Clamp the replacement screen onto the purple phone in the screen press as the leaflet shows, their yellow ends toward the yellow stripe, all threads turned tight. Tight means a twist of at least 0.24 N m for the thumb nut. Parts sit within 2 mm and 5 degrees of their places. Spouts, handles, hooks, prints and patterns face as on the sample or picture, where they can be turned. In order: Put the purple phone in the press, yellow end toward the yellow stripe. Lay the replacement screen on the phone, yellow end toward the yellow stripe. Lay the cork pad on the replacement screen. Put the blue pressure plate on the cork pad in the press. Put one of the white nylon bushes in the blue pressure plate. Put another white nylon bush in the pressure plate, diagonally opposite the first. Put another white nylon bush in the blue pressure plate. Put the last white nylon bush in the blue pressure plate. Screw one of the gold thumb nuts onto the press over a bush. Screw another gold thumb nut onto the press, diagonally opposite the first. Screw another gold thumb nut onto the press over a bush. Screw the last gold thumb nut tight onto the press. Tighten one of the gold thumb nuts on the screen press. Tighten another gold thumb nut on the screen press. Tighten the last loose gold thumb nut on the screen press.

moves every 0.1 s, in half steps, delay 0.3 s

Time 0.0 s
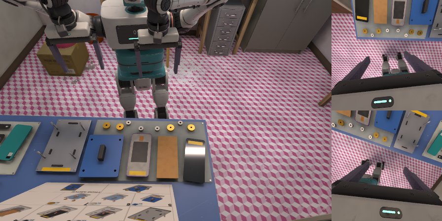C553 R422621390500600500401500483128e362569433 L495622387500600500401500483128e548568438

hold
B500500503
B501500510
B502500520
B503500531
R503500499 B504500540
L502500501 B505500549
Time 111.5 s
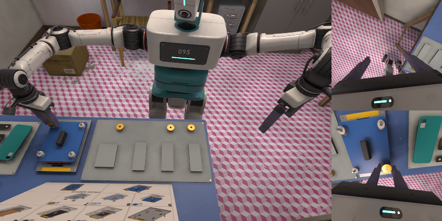C553 R379671356500600500401500517040e387613430 L603635339500600500413500450128e647584397

R500498500500390500500
R500500500500392500500
R500500500500392500500e502494501
R500500500500392500500
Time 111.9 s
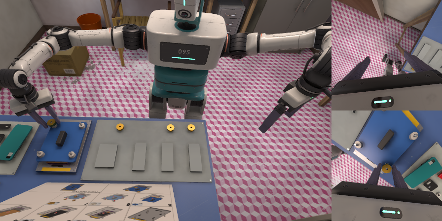C553 R379671356500600500414500449040e387614430 L603635339500600500413500450128e647584397

R500500500499392502500
R500502500500392500500
R500500500500392500500
R500500500500392500500
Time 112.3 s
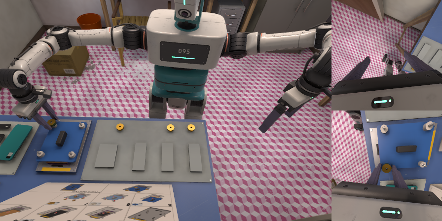C553 R379671356500600500489500401040e387613430 L603634339500600500413500451128e647583397

R500500500500390500500
R500500500500398500500
R498500499500436500500
hold
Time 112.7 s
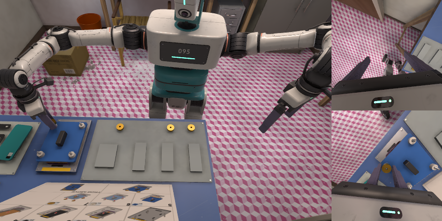C553 R379671356500600500564500423040e387614430 L603635339500600500413500451128e647583397

R500500500
R500500500500500500489
hold
R500500500
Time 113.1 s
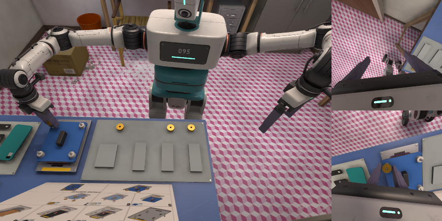C553 R379671356500600500593500463040e387614430 L603635339500600500413500450128e647583397

hold
hold
hold
R500500500500508500493
R500500500500546500504e499492502 Le499500502
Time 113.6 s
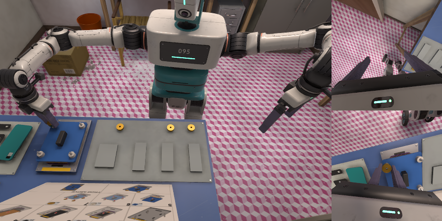C553 R379671356500600500593500463034e387614430 L603635339500600500413500450128e647583397

R500500500500586500500
R500500500500604500500
R500500500500608500500
R500500500500610500500
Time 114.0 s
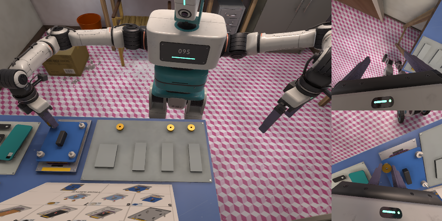C553 R379671356500600500582500442034e387613430 L603635339500600500413500450128e647583398

R500500500500610500500
R500500500500608500500
R500500500500608500500
R500500500500608500500
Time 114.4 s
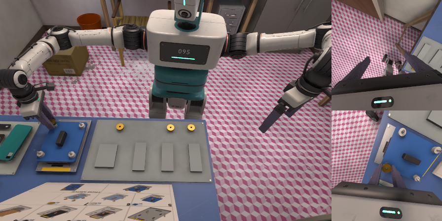C553 R379671356500600500525500403034e387613430 L603635339500600500413500450128e647583398

R501500498500608500500e502494501
R501500498500608500500 Le503506499
R501500498500610500500
R501500498500610500500
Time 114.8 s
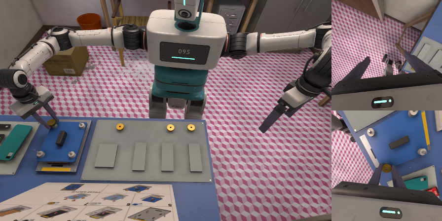C553 R379671356500600500438500421034e387614430 L603635339500600500413500451128e647583398

R501500498500608500500
R499500497500608500500e500494500 Le500500500
R499500497500608500500
R499500497502608501500
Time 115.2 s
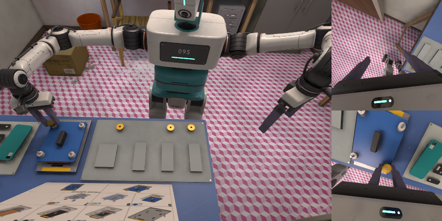C553 R379671356500600500400500491034e387614430 L603635339500600500413500450128e647584397

R498500499502610501500
R498500499500610500500
R498500499500608500500
R498500499502608501500
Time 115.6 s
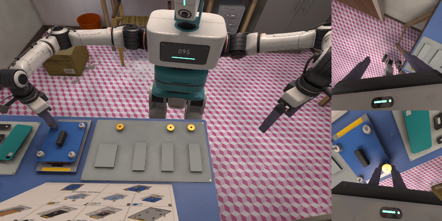C553 R379671356500600500419500558034e387613430 L603634339500600500413500450128e647584397

R498500499502610501500
R498500499502610501500e500494500 Le500502500
R498500499502608501500
R498500499502608501500
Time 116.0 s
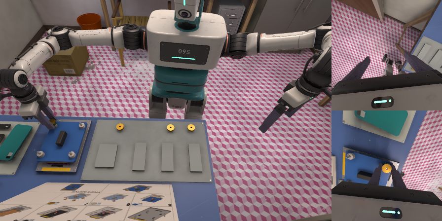C553 R379671356500600500497500600034e387614430 L603635339500600500413500450128e647584397

R498500499502608501500
R498500499502608501500
R499500502500602500500
R500500500500564500500
